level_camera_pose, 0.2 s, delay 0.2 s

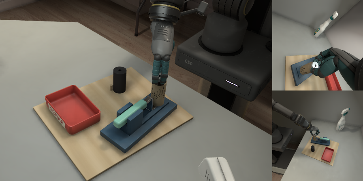R 76 389 512, 0 100 2, -21 2 -98, 16, tips 13 25 104, 21 53 105, 5 54 104. Camera 1259, 4 65 76, 100 -6 0
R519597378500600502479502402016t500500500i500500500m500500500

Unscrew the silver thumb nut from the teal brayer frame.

R519597378499600501573501432002t500515495i498491497m500496498
